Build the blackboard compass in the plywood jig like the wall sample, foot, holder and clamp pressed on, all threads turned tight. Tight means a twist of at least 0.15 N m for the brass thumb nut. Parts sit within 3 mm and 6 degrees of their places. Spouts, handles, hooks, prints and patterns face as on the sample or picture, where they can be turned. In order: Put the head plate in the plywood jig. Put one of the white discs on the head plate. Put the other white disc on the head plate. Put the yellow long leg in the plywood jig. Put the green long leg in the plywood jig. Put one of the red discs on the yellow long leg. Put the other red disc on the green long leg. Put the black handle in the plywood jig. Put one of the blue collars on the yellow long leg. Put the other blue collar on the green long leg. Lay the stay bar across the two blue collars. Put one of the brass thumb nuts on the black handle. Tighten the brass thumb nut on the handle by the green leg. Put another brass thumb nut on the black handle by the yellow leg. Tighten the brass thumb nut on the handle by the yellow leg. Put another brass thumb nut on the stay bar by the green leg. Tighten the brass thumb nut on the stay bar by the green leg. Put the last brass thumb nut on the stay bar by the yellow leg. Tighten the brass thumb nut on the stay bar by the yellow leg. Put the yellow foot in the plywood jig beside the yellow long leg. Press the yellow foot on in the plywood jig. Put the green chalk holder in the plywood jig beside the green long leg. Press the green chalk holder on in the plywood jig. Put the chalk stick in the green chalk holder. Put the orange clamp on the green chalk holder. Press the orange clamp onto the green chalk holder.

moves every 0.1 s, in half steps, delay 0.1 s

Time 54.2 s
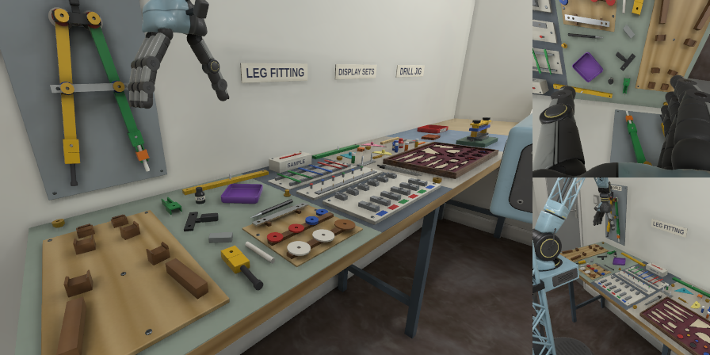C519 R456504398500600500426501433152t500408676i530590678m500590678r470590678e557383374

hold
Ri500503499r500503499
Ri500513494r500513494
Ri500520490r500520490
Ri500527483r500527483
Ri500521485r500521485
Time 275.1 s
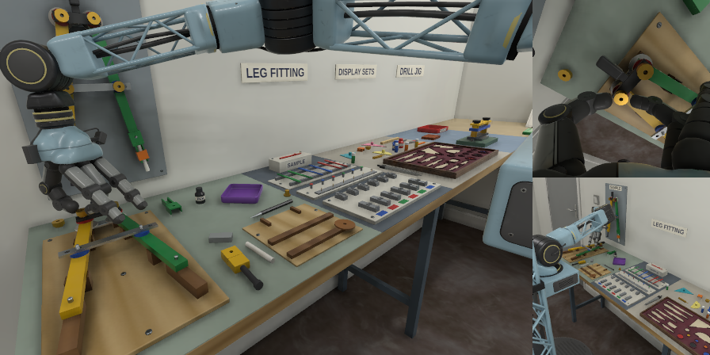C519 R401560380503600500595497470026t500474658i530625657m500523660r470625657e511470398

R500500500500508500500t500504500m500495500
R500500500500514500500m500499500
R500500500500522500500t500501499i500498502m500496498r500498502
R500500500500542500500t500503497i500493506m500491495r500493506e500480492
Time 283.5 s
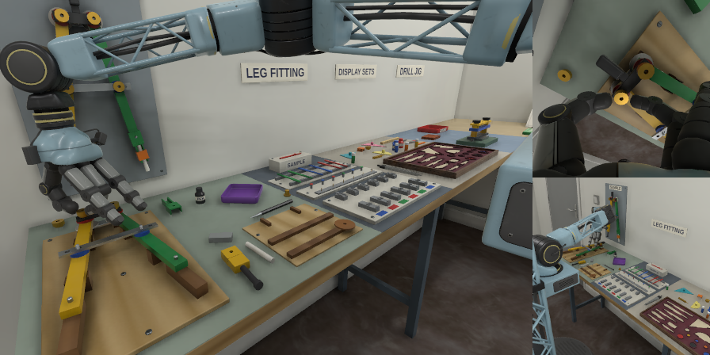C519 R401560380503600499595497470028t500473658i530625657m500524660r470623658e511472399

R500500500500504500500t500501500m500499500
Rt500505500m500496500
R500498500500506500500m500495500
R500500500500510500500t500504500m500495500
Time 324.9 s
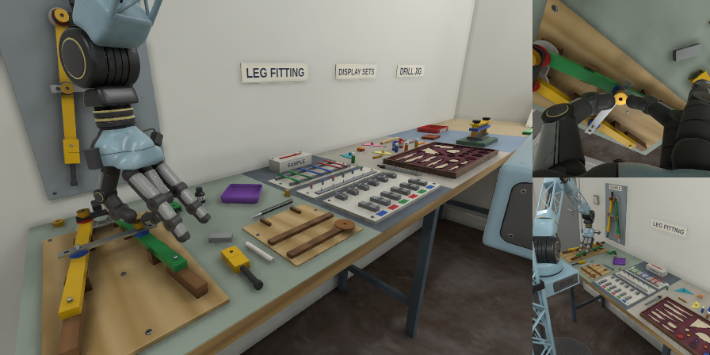C519 R437559364504600499595496468016t500478657i530618663m500518659r470614665e512413326

R501492501500416500500t500497500m500503500
R501490501500394500500t500497500m500505500
R501490501500390500500i500502498r500503497
R499492499500390500500i500504496m500503501r500507495
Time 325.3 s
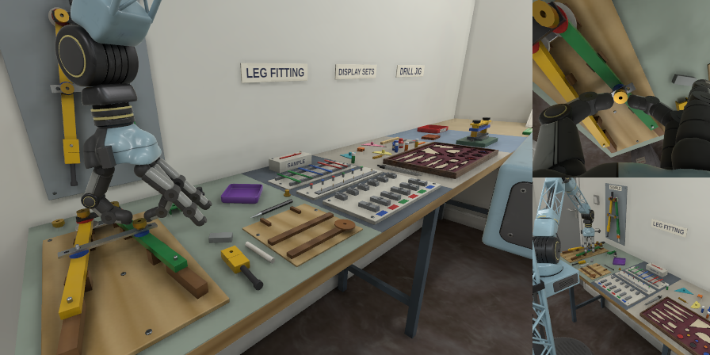C519 R438558364504600501598496519022t500476657i530618663m500521659r470614665e514411330

R499496501500390500500i500505495r500508494
R500500500500392500500t500499501i500505496r500506495
R501500501500394500500r500503497
R501498501499396501500i500505496r500505496
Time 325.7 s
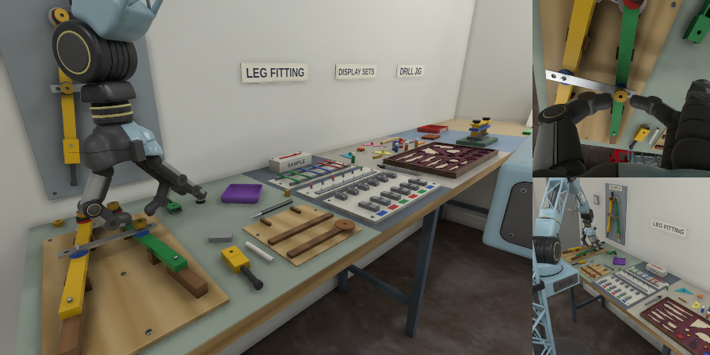C519 R437557364502600504556496583026t500474657i530618663m500524660r470621661e517409338

R501498501499396501500i500505496r500503497
R500500500500396500500r500504497e516500558
R500500500500396500500
R500500500500396500500
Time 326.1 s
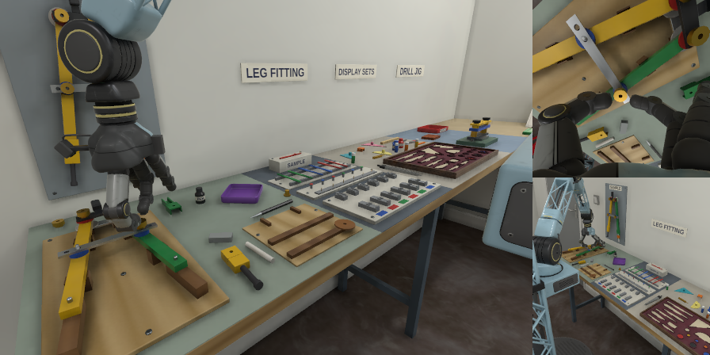C519 R437557364499600504484496599027t500474658i530624658m500524660r470624658e520408349

R501500501500396500500
R500502500500396500500
R501506501499396499500
R501510501499398499500
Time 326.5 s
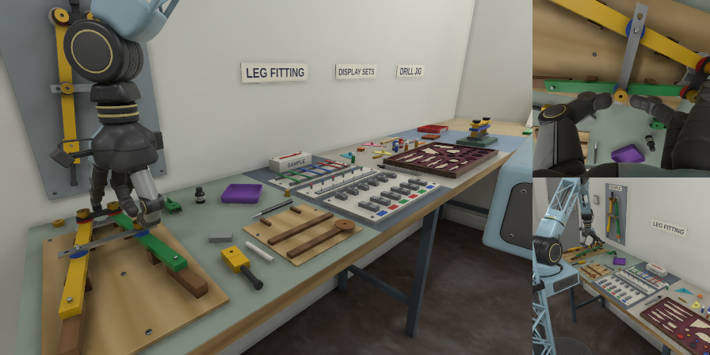C519 R437557364497600503421496561027t500474658i530625657m500524660r470624658e523409360

R501512501500398500500
R500510500500412500500
R500504500499448501500
hold
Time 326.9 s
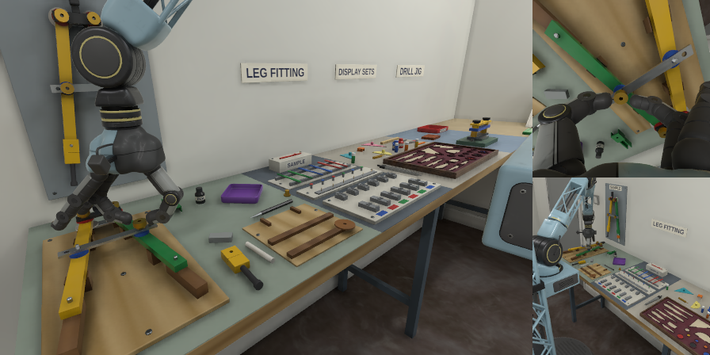C519 R437559364497600500401497490027t500474658i530625657m500524660r470624658e525413372

hold
R500500500500504500500t500501500m500499500
Rt500505500m500496500
R500498500500506500500t500505500m500495500
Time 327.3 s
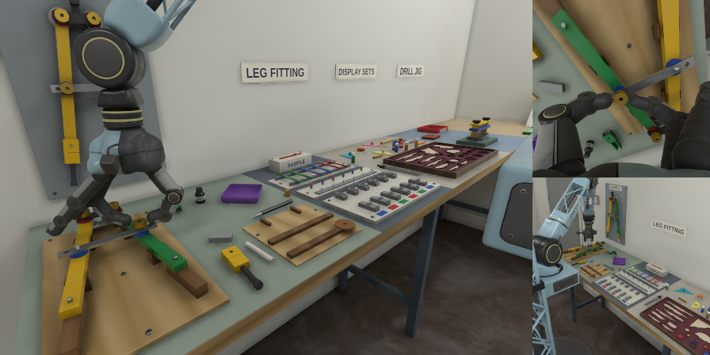C519 R437560365496600500401496488026t500474658i530625657m500523660r470624658e526413372

R503498500500510500500t500505500m500495500
R500500500500518500500t500499500m500495500
R500500500500530500500t500500499m500497499
R500502500500558500500t500501498i500496503m500495497r500498501e493492473
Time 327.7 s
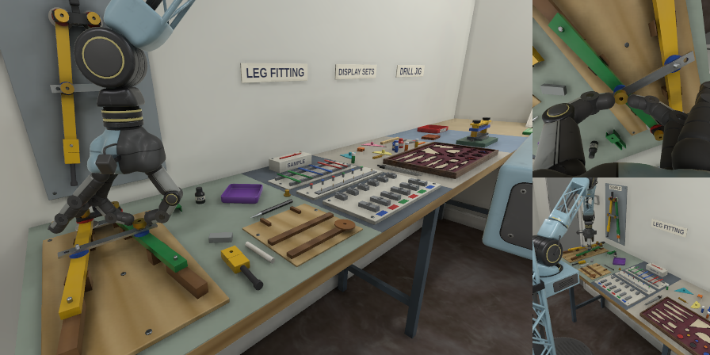C519 R437559365496600500400496495019t500477658i530625657m500519661r470624658e525413371

R501502499500584500500t500504498i500495504m500495497r500497503
R503502500499600499500i500493505r500497503
R501500499499604499500i500494505m500496499
R501500501500604500500i500495504
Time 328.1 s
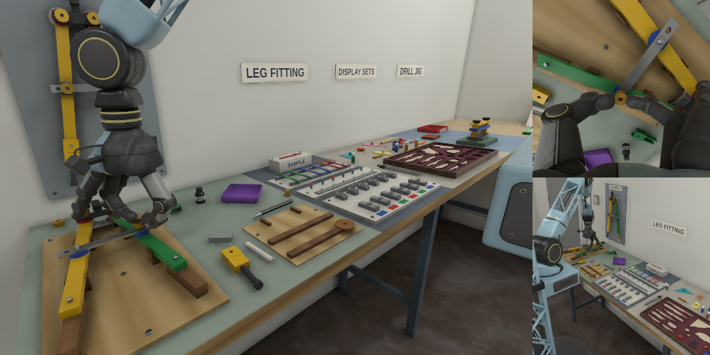C519 R437559365497600501411497546016t500478657i530619661m500518659r470619662e523411363

R500500500501604499500i500496503r500499500
R501502499501604499500
R501502499500604500500r500497502
R501502499500604500500r500496503e487502454
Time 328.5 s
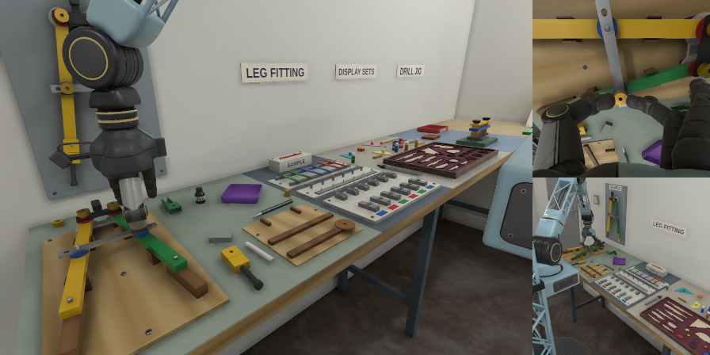C519 R437559365499600503476497597016t500479657i530614665m500518659r470618663e519409348

R500502500500604500500
R500502500501606499500
R500502500501608499500
R500502500500608500500
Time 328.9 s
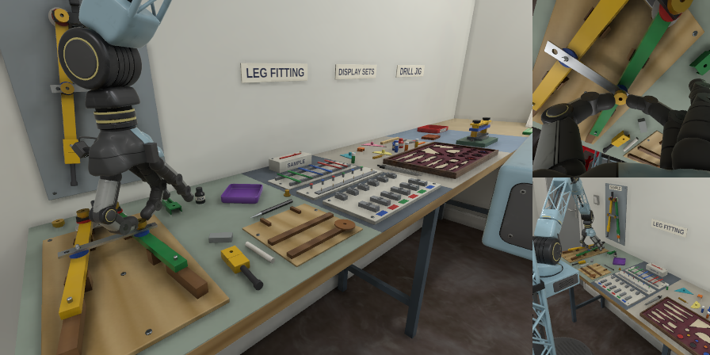C519 R437559365502600503549497587016t500479657i530614665m500518659r470614665e516410339

R501502499500608500500
R500502500500610500500e485510458
R500504500501610499500
R500502500501606499500
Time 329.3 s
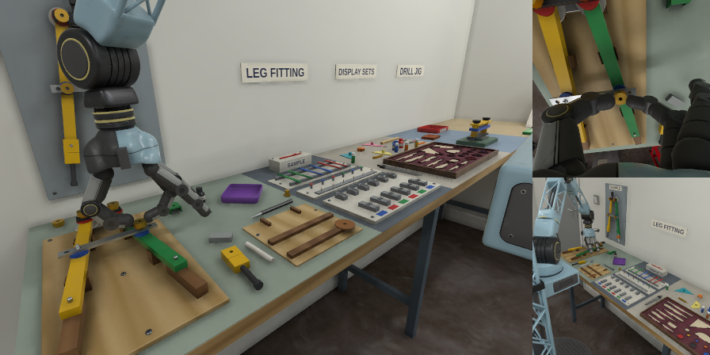C519 R438559364503600501593497536016t500479657i530614665m500518659r470614665e514411332

R500502500500598500500
R500504500500586500500
R500502500500556500500
hold
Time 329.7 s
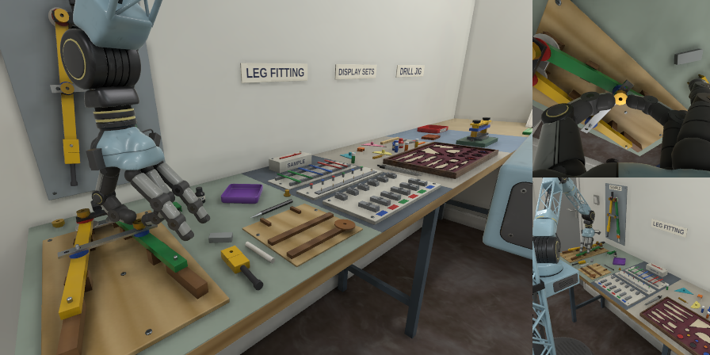C519 R437559364503600499594497467016t500479657i530614665m500518659r470614665e512414323

hold
hold
Rt500501500m500498499e496506490
R501502501500494500500t500501500m500499500
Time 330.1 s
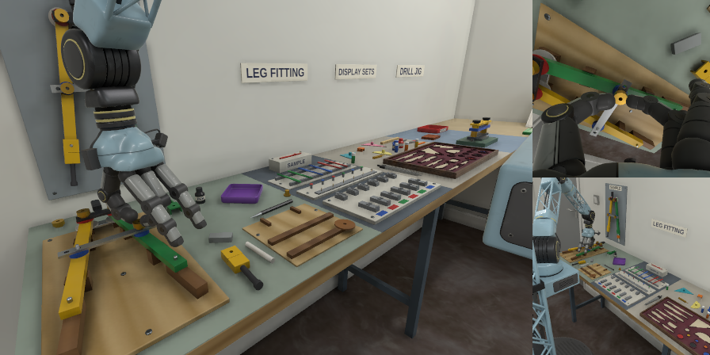C519 R437559364503600499590497457016t500479657i530614665m500518659r470614665e511414322

R500502500500490500500t500499500m500501500e496506485
R501502501500480500500e497504489
R500498500500446500500t500498500m500501500
R501492501500412500500t500498500m500502500
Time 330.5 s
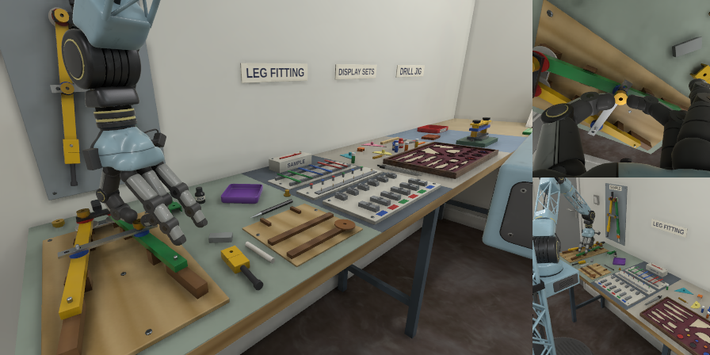C519 R437559364503600499593497463017t500478657i530614665m500518659r470614665e511415319

R500488503500396500500t500496500m500504500
R500490500500392500500t500497500i500503498m500504500r500503498
R500494500500392500500i500507495r500507495
R501498501500392500500t500499501i500508494r500508494
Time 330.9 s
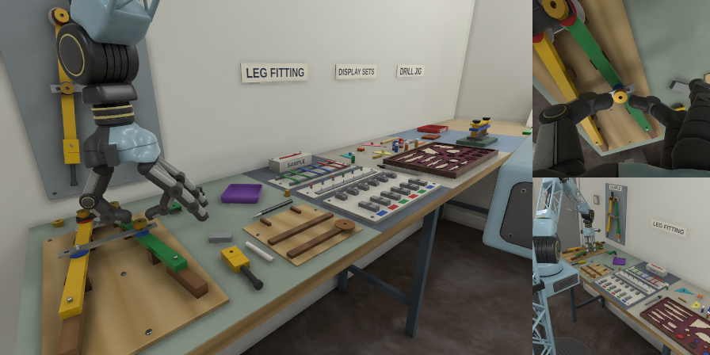C519 R437558364503600501595497530024t500475657i530614665m500522659r470615665e513412326

R500498500500394500500i500507495r500506495
R500500500500394500500i500504496r500503497
R500500500500394500500i500502498r500502498
R501498501500394500500i500503497r500503497
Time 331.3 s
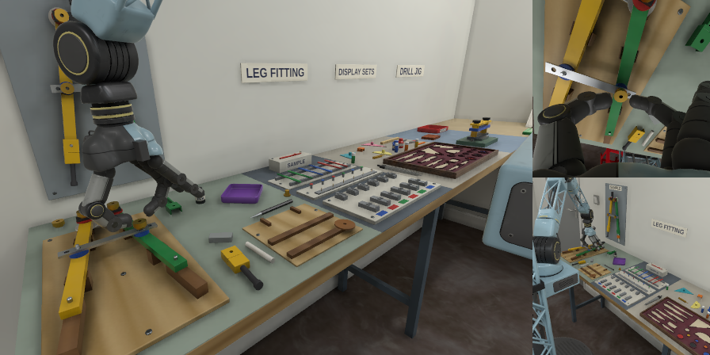C519 R437557364502600503547496588026t500474658i530623659m500523660r470622659e516409335

R500498500500392500500r500505496
R500500500499392501500
R500500500499394501500r500502498
R501498501500396500500e518500562
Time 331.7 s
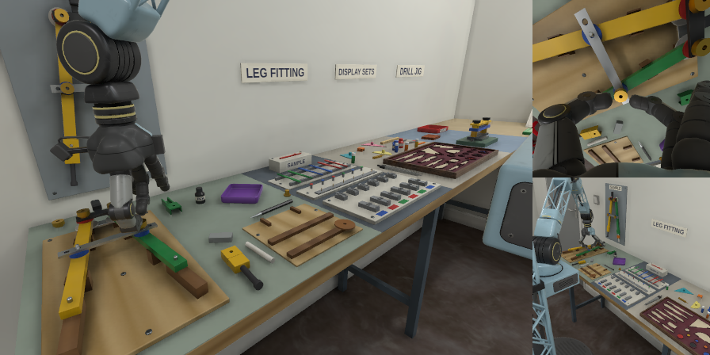C519 R437557364499600504472496596026t500474658i530622659m500523660r470624657e519408345

R500500500500398500500
R501506501500400500500
R501508501499400499500
R500510500500398500500
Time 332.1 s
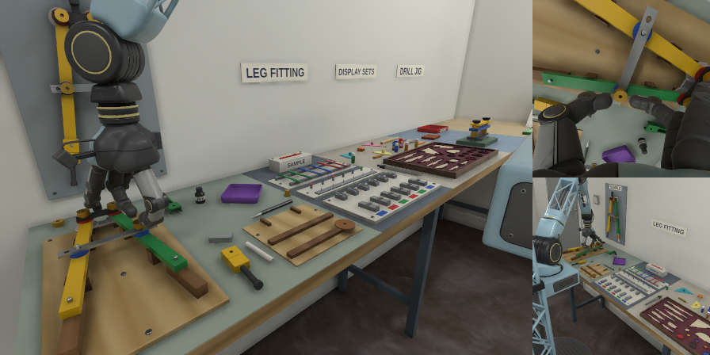C519 R437558365497600502415496552026t500474658i530622659m500523660r470624657e522408357

R500510500500400500500
R500508500500430500500
R500502500
hold
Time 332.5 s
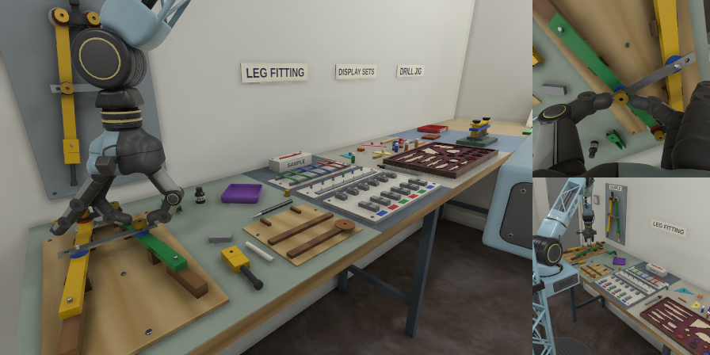C519 R437560365497600500401497489026t500474658i530622659m500523660r470624657e524412367

hold
Rt500501500i500502498
R501500501500504500500t500505500m500496501
R501500501500508500500t500505500
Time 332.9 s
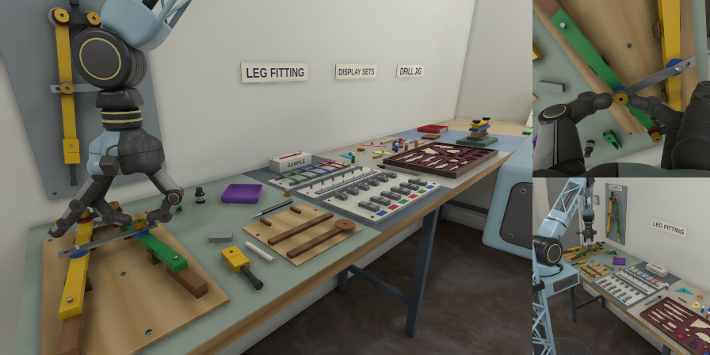C519 R437560364497600500401497487026t500474658i530622659m500523660r470624657e524412367

R500500500500510500500t500505500m500495500
R500500500500518500500t500504500m500500499
R500500500500530500500t500500499m500496498r500499501
R500500500499558501500t500503497i500499500m500491496r500495505
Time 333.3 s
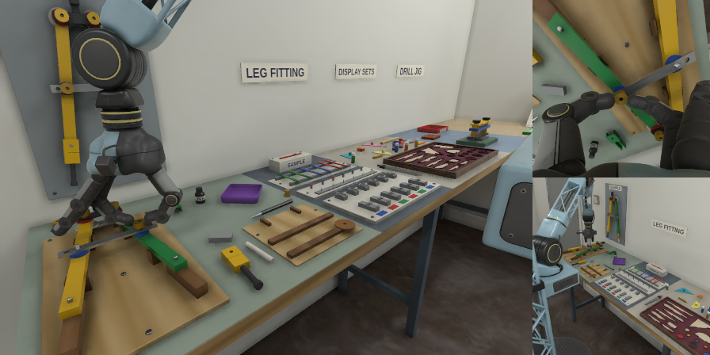C519 R437560365497600500400497495019t500478658i530621660m500520660r470624657e524411366

R499500499500586500500t500506496i500496504m500487494r500493506
R501500499499600499500t500505497i500494505m500491496r500492506
R500502497500604500500t500505498i500496503m500492497r500493505
R501502499500604500500i500496503
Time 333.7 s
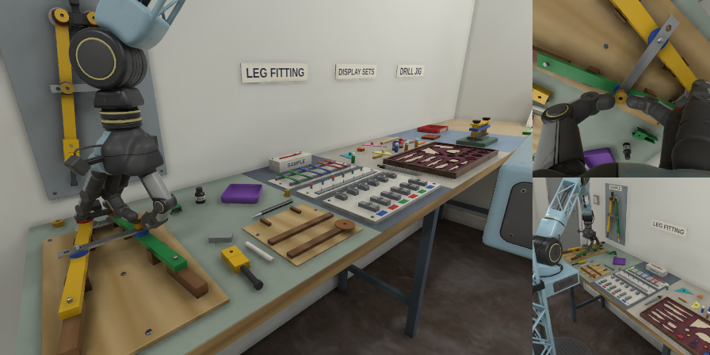C519 R437559365497600502412497547017t500478657i530617664m500518659r470615665e522410358

R500502497500604500500r500501499e484500448
R499502499500604500500i500498501
R500502500500606500500
R500502500501608499500i500498501
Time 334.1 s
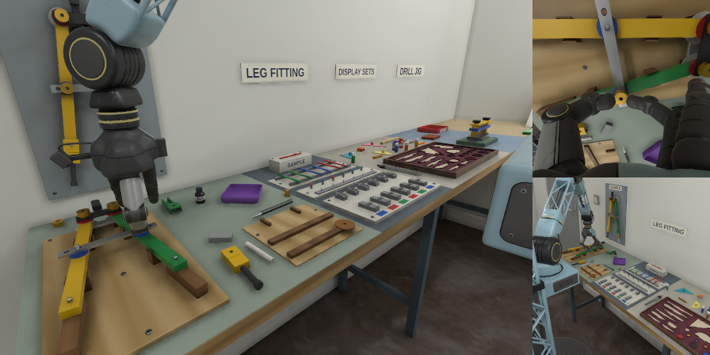C519 R437559365499600503477497597016t500479657i530612667m500518659r470608670e518409344

R500502500501608499500i500496503
R500502500500608500500
R500504500500608500500
R500504500501608499500t500503499i500501499m500494498r500505496
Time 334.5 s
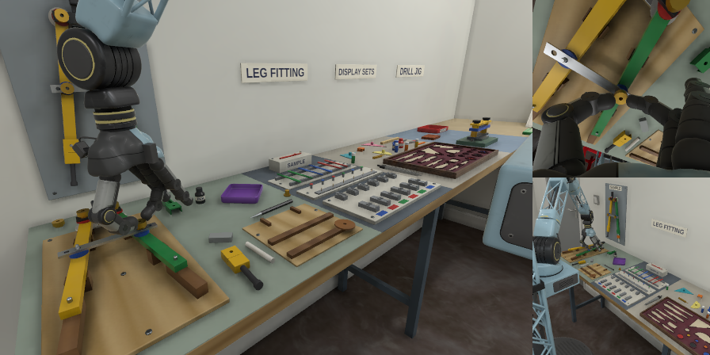C519 R437559364501600503543497590016t500479657i530609669m500518660r470608670e516410336

R500504500501608499500
R500504500500608500500e487514459
R500504500500608500500t500502500m500496499r500508494
R500504500500608500500r500509493
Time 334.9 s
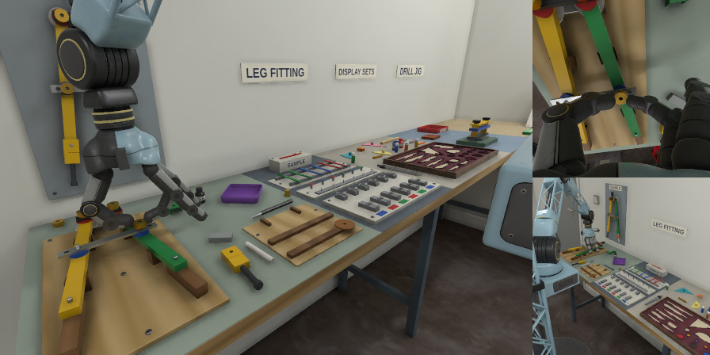C519 R437559364503600501594497534016t500479657i530609669m500518660r470607671e513413326

R500504500501598499500t500502499i500502499r500510493
R500504500500560500500
R501504501500522500500i500502498
Ri500504497
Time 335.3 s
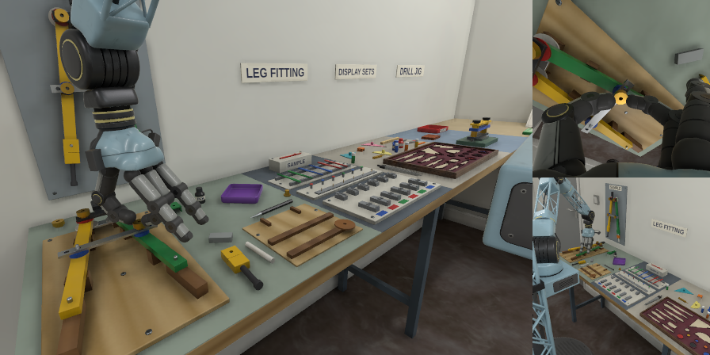C519 R437559364503600499596497471016t500479657i530612668m500518660r470614666e511415318

Ri500503498r500502498
Rt500501500i500500499m500497499r500501499
R501504501499496499500i500497502m500499500r500501500
R500504500499494499500t500499500m500501500r500501499
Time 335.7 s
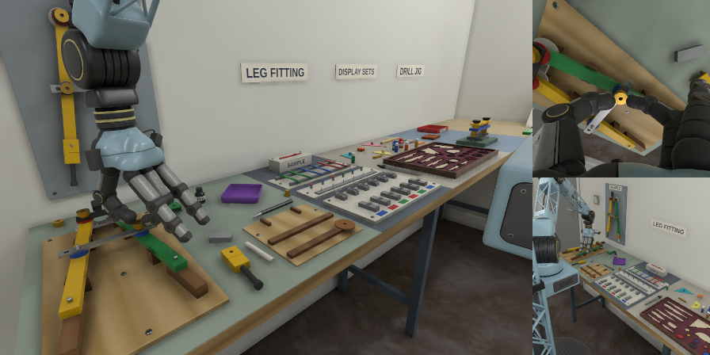C519 R437559364503600499595497469016t500479657i530613666m500518660r470615665e511415319

R500504500500490500500
R501502501501478499500t500498500m500501500
R501496501501442499500t500498500m500501500
R501492501500410500500t500496500m500504500
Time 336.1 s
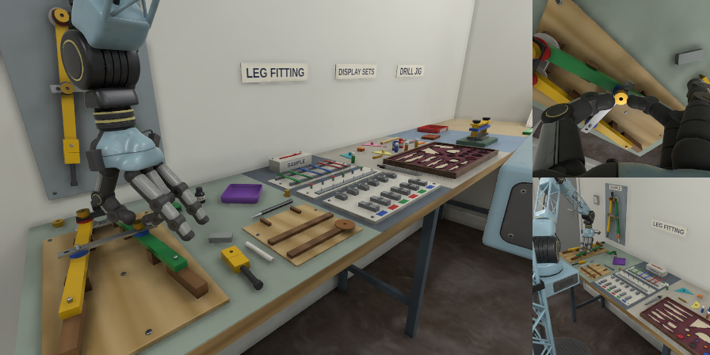C519 R437559364503600499597497477018t500478657i530612667m500519659r470616664e511415319

R501488501500394500500m500504500
R500490500500390500500t500498500i500503498m500504500r500503498
R499494499500390500500i500508494r500505496
R501498501500392500500t500499501i500509493r500506495
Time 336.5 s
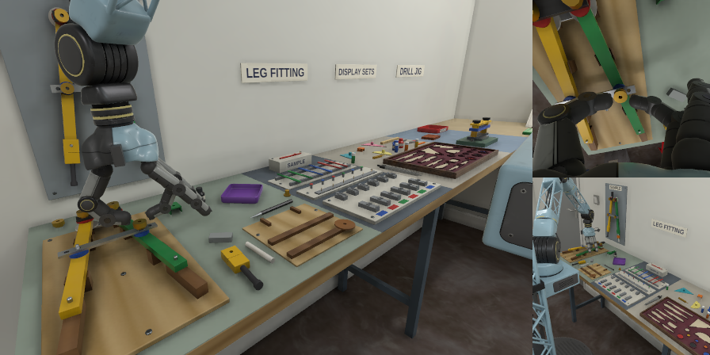C519 R437558364503600502589496545025t500475657i530613667m500523660r470617663e514412326

R500498503500392500500i500508493r500504496
R501500501500392500500i500505495r500504496e516490558
R500500500500394500500i500503497r500504497
R501498501500396500500i500502498r500503497
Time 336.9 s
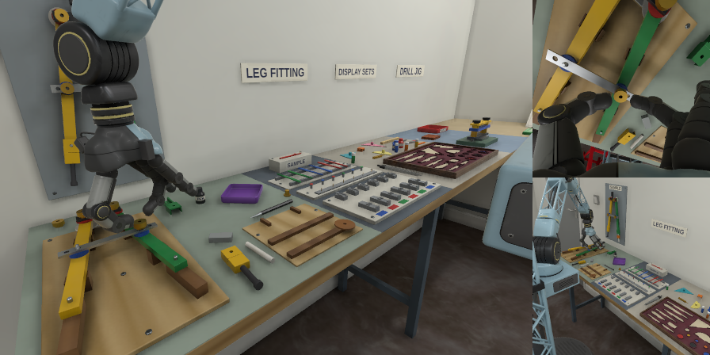C519 R437558365501600504523496597028t500473658i530623658m500524660r470620661e518409339

R500498500499398499500r500503497
R500500500499398499500i500501499r500502498
R500500500499398501500
R500500500499396501500
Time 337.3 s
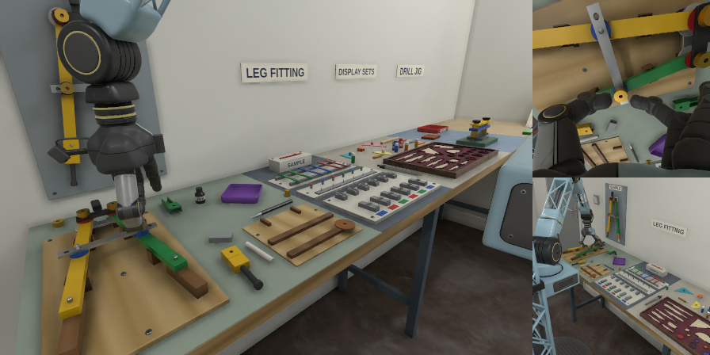C519 R437557365499600504459496591028t500473658i530624657m500524660r470624657e520408347

R501502501500398500500
R501508501500398500500
R500510500500398500500
R501510501499398499500
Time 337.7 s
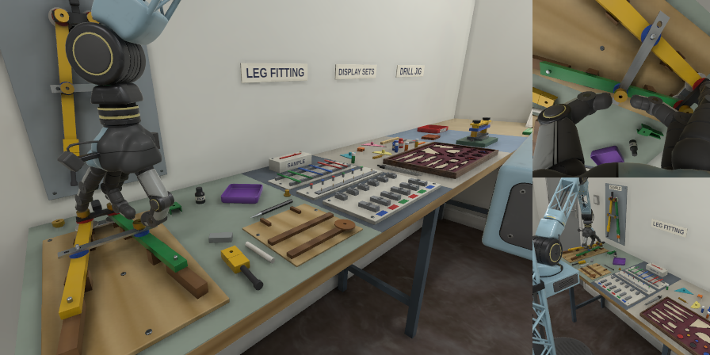C519 R437558364497600502408496540028t500473658i530624657m500524660r470624657e523409358

R501508501499422499500
R500504500499462501500
R499500499
hold
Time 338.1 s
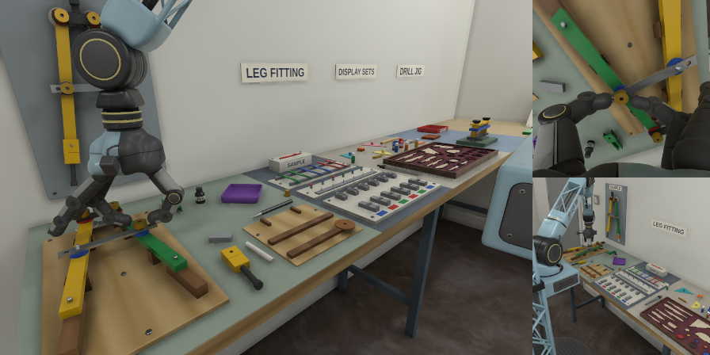C519 R437560365497600500401497487028t500473658i530624657m500524660r470625657e524412367

hold
hold
R501500499500502500500t500502500m500498500
R500500500500504500500t500505500m500496500
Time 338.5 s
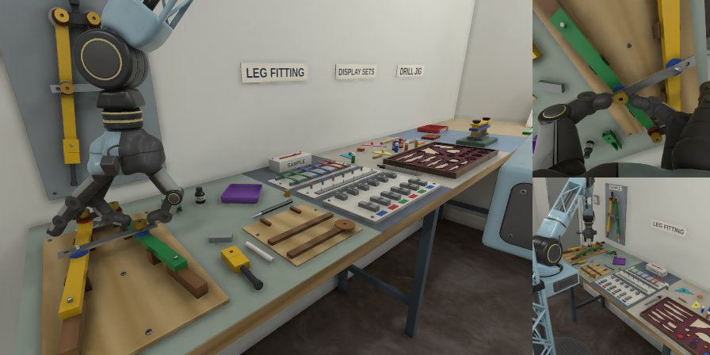C519 R437560365496600500401496487028t500474658i530624657m500524660r470625657e524412367

R500500500500508500500m500496500
R501498501500510500500t500504500m500496500
R500498500500518500500t500498500m500496501
R500500500500530500500t500500499m500498499
